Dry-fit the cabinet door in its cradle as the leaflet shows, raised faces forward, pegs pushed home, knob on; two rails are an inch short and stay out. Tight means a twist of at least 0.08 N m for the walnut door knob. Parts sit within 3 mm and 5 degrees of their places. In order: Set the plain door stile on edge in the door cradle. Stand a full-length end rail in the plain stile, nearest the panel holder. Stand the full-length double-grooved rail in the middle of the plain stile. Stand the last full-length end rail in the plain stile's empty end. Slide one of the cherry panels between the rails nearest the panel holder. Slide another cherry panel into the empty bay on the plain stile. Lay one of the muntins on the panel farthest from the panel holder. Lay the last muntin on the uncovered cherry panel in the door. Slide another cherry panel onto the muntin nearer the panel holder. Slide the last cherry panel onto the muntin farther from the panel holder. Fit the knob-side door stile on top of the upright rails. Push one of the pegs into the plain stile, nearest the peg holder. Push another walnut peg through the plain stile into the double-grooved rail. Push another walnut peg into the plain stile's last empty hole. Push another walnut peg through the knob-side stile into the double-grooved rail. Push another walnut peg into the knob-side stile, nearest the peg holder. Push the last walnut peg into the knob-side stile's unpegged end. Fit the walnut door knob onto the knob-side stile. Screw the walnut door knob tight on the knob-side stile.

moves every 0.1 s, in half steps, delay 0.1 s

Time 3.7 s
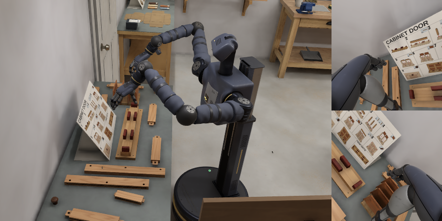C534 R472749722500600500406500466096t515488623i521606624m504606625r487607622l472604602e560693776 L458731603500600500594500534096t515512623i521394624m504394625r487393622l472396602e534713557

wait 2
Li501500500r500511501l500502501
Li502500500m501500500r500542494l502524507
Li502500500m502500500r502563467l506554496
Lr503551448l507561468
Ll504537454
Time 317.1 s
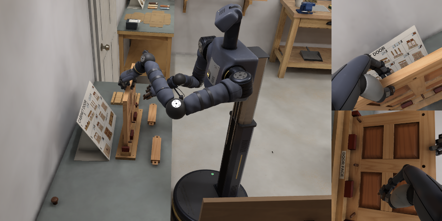C534 R485759664436565542435485425000t515541624i523548625m506557625r490543556l478542551e561765726 L461726635500599517600500497018t516470625i524438625m506437625r490457556l478459551e522706559

R498466407521468520500
R498464405521466522500t499508497m500492496
R498464405519466522500
R494464406517466524500
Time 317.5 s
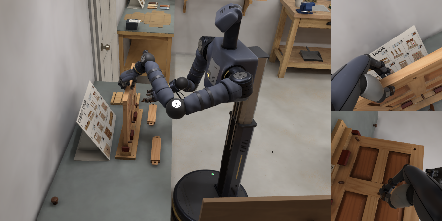C534 R485751644419547534457490410000t514541624i523548625m506557625r490543556l478542551e550766715 L461726635500599517600500497018t516470625i524438625m506437625r490457556l478459551e522706559

R492462406516468528500
R490460408514472530500
R488460409512474533500e445486463
R487462411512474533500
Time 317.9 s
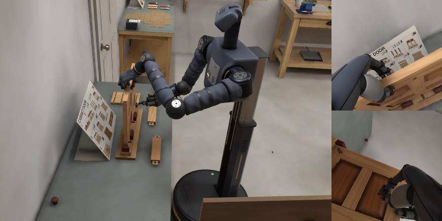C534 R482742622405524518480495402000t514541624i523548625m506557625r490543556l478542551e539764706 L461726635500599517600500497018t516470625i524438625m506437625r490457556l478459551e522706559

R486466421510478531500
R484472438507482525500
R477482461504488516500m499491495
R473490481501492508500
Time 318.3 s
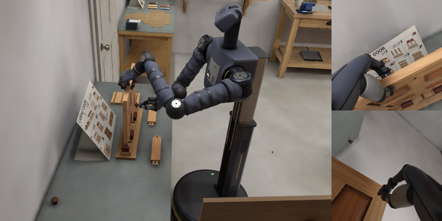C534 R479734606400502505495500400000t514541624i523548625m506557625r490543556l478542551e531760700 L461726635500599517600500497018t516470625i524438625m506437625r490457556l478459551e522706559

R483496494501496504500
hold
hold
hold
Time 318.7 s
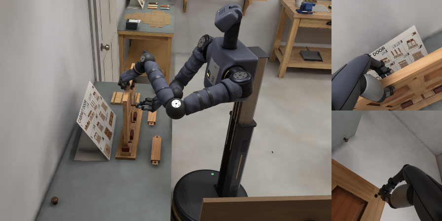C534 R476733604400500503497500400000t514541624i523548625m506557625r490543556l478542551e529759700 L461726635500599517600500497018t516470625i524438625m506437625r490457556l478459551e522706559

hold
R494500501500502502500
R490502501501502504500
R490502501501502504500
R488502503501504504500
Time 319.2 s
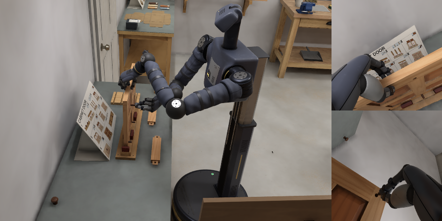C534 R475733604400498504496500400000t514541624i523548625m506557625r490543556l478542551e529759700 L461726635500599517600500497018t516470625i524438625m506437625r490457556l478459551e522706559

R490500503
R492500501
R492500501
R492500501
